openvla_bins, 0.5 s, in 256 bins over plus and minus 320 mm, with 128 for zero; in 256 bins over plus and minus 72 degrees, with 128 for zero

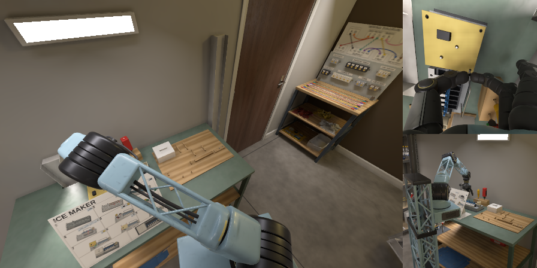R -585 257 919, 0 73 69, -69 -50 52, 1, tips 0 -14 158, 30 106 170, 0 11 160, -30 105 171. Base. Camera 928, 0 -73 -69

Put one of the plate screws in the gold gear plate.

128 130 131 129 129 127 0 128 128 128 128 128 128 128 128 128 128 128 128 128 128 128
